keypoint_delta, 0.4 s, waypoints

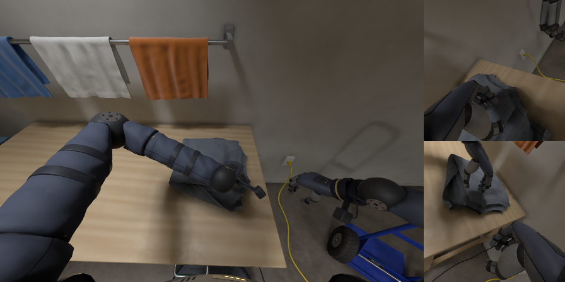R 317 512 217, 0 100 0, -54 0 84, 26, tips 15 26 124, 21 67 125, 4 68 125, -12 68 121, -27 70 109. L 93 532 286, 2 100 4, -45 5 -89, 34, tips 15 -22 124, 21 -71 125, 4 -71 125, -12 -72 121, -27 -74 109. Base. Head 0 46. Camera 1425, 0 72 70, 100 0 0

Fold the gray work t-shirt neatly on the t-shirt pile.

R498510488503500497497500504t500500500i500500500m500500500r500500500l500500500 L513513501503499505499499497t500500500i500500500m500500500r500500500l500500500 B500500500 E500500
